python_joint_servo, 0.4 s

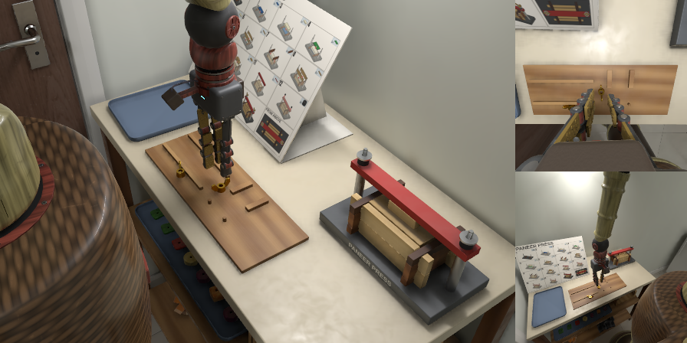R joints -32 24 47 99 0 11 21, 403 229 80, 0 0 -100, 19 -98 0, 26. Torso joints 405. Camera 140 -510 732, 32 69 -66, 91 -42 0
arm.servo_j([-0.550, 0.412, 0.815, 1.725, -0.004, 0.187, 0.360])
arm.gripper.move(0.026)
torso.move(0.405)

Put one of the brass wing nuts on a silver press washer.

arm.servo_j([-0.549, 0.467, 0.830, 1.687, -0.007, 0.156, 0.346])
